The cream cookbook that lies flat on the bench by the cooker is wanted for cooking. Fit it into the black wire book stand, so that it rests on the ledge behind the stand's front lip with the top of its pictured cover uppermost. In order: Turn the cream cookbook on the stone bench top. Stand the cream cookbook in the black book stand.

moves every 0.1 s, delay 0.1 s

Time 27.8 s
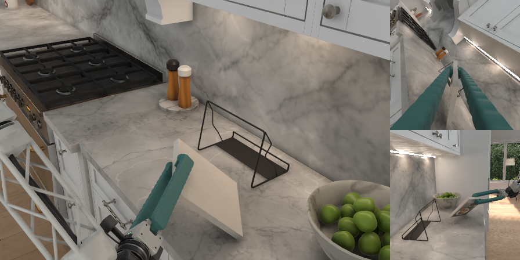C529 R495649475527501596574436481019e377568422

R539475501504510513500
R541477501504510514500
R543479503504511514500
R545479504504512512500
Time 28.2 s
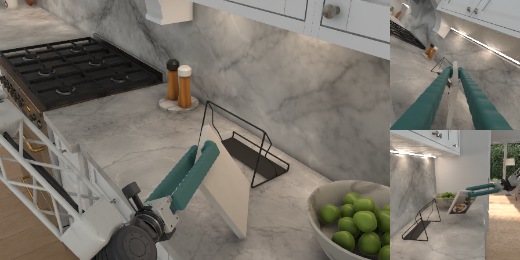C529 R510640476536506593583453471019e372567425

R546480506504513512500
R548480507503514512500
R547481509503514511500
R545481509503515510500
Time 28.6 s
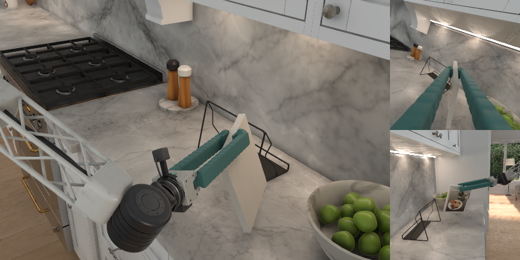C529 R532631479551514585585474454019e366567429

R541483509503514508500
R535486509503512506500
R524491506502509504500
R511496502
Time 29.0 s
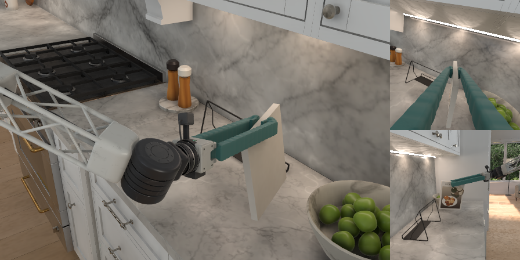C529 R547625483562518576578485440019e362567431

hold
hold
hold
R512494504501504502500
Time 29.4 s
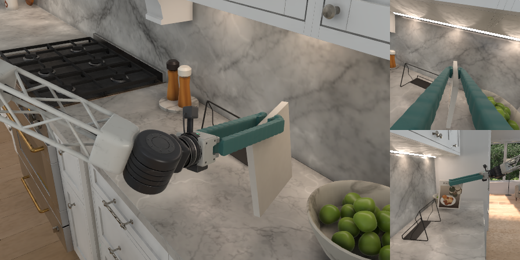C529 R550624484565518574576487436019e361567431

R525489509501509504500
R533487512502513506500
R536484512503516505500
R534485512503516504500
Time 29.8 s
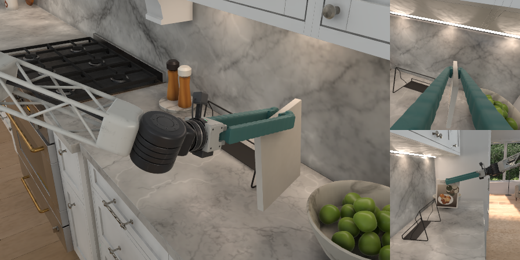C529 R561620488573523564567493426019e359567431

R530487512503515503500
R527488511504515503500
R524489511504515502500
R520489510503515502500
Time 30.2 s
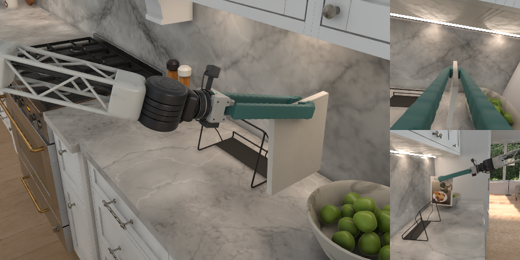C529 R573616492584525548550498413019e358567431

R516491508502512501500
R511491506503509500500
R509491504503508499500
R509490504502509499500
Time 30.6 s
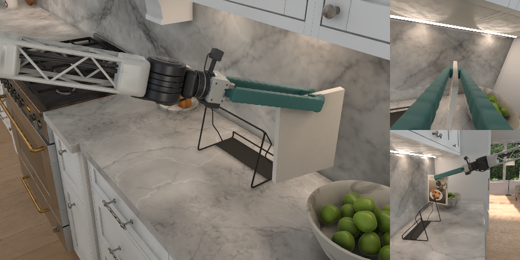C529 R580613496592525531531501405019e360567431

R510491506502512500500
R510489507503514499500
R509489508503515498500
R510483508504516495500
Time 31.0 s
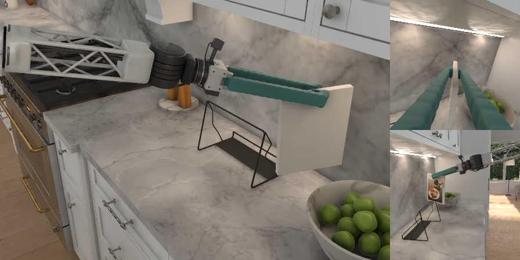C529 R584610498596525513513502401019e366567434

R508489509504516496500
R508489510504516494500
R506491512504517494500
R503494515504517494500
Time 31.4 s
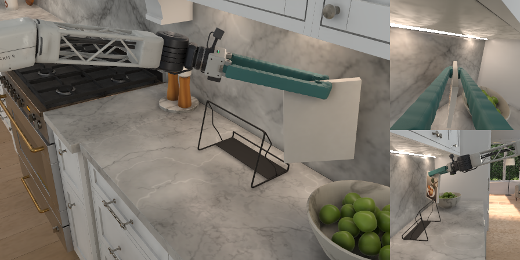C529 R588605501598519488487506401019e379568443

R500497519503517493500
R497499523503517492500
R491503528503517492500
R485506532504517493500
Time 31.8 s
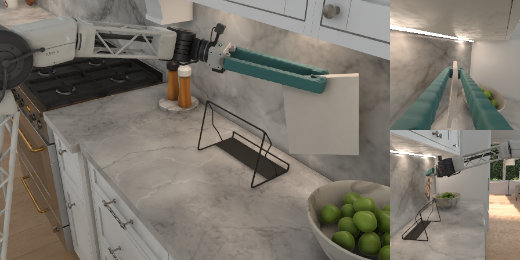C529 R587605511591512460459513410019e399575469

R479510536504516494500
R475514539505515496500
R471516541505513497500
R469518540505512499500
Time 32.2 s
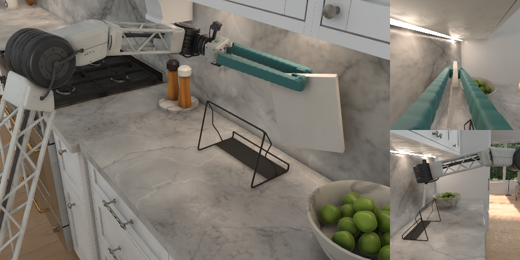C529 R578610524581513442441519421019e409583488

R468518539504510500500
R469519538505508501500
R468520536505507501500
R467522533505507502500
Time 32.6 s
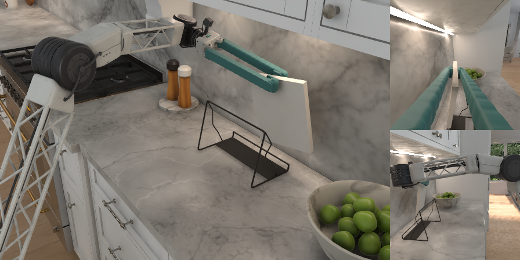C529 R562620543569522431428522434019e415596512

R467524528505506501500
R467526520505505498500
R470526510505504497500
R473525502506503497500
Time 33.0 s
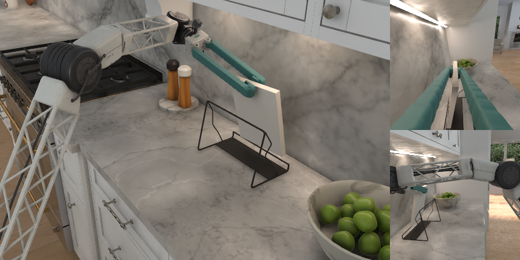C529 R548630553564528428423524441019e414600519

R479522496507502497500
R483518494506501497500
R488514494504501498500
R492510494504502498500
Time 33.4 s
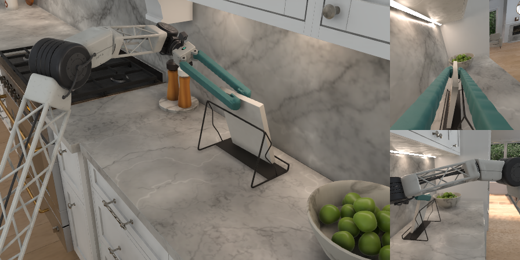C529 R538641552565529429424533444019e407595515

R496506496
hold
hold
hold
